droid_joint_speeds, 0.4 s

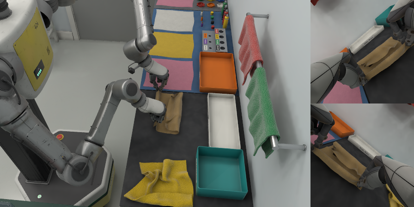R joints 29 18 -53 115 1 -97 61, 554 -33 50, 2 -1 -100, 100 3 2, 0, tips 17 44 136, 17 58 136, 7 48 68, -11 47 60. L joints 74 56 -92 116 -145 62 -91, 555 150 51, 2 0 -100, -99 12 -2, 0, tips 17 -43 135, 18 -57 136, 7 -49 67, -11 -46 60. Torso joints 703. Base. Camera 608 -766 1036, -5 64 -77, 100 7 0

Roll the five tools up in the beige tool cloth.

[0.09, -0.02, 0.07, -0.10, 0.08, 0.04, -0.05, 1.00, 0.000, 0.000, 0.000, 0.000, 0.000, 0.000, 0.000, 0.000, 0.000, 0.000, 0.000, 0.000, 0.06, -0.01, 0.01, -0.15, 0.12, -0.10, -0.12, 1.00, 0.000, 0.000, 0.000, 0.000, 0.000, 0.000, 0.000, 0.000, 0.000, 0.000, 0.000, 0.000, 0.000, 0.000, 0.000, 0.000]
